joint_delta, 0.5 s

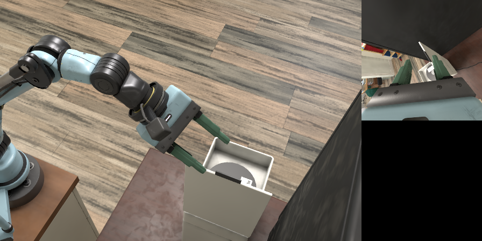R joints 37 24 48 -3 39 -138, 438 -336 1309, 60 -49 -63, -80 -36 -48, 54. Camera 268 -618 1863, 22 53 -82, 93 -35 2

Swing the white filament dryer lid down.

R510497503497498500500
